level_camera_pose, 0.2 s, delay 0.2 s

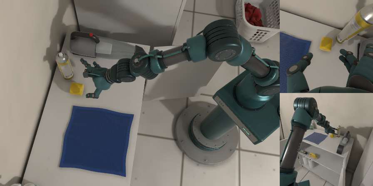R -147 1100 509, -66 75 9, -10 -20 97, 79, tips 0 -50 144, 35 103 129, 12 47 147, -12 47 147, -35 100 131. Camera 2024, 7 92 39, 100 -7 0
R463775377434575509490480597079t500500500i500500500m500500500r500500500l500500500

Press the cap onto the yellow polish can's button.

R463779378434574509513500599078t500501500m500501500l500504496
